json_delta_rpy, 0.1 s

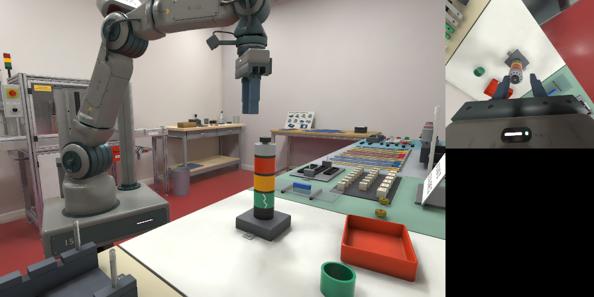R 480 298 289, -1 -1 -100, -91 41 1, 44. Camera 903 -82 286, -80 57 -16, 58 81 -1

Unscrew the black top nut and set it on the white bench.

{"arm": {"position": {"x": 3.9, "y": 2.9, "z": 1.4}, "rotation": {"roll": -0.2, "pitch": -0.1, "yaw": -3.1}}}
